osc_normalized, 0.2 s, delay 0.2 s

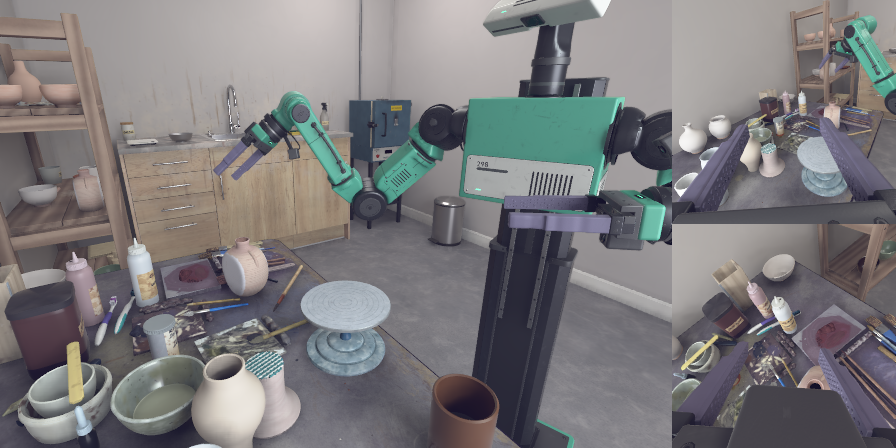R 401 -600 1081, 56 -50 -66, -82 -46 -34, 80. L 408 62 1115, 33 -94 -7, -94 -33 -3, 80. Camera 899 173 1259, -72 -61 -34, -65 76 -1

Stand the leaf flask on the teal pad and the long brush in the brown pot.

[-0.068, 0.040, -0.226, 0.020, 0.204, 0.121, -1.00, 0.000, 0.000, 0.000, 0.000, 0.000, 0.000, -1.00]
